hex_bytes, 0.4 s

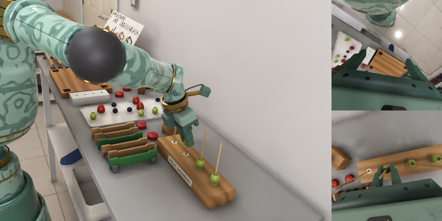R 99 459 773, 34 92 17, 47 -1 -88, 20. L -457 266 1142, 0 100 0, -74 0 67, 110. Base. Camera 548, 4 43 90, 100 -8 0

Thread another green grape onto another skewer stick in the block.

782803905800800800D4E800800800800800800000800800800
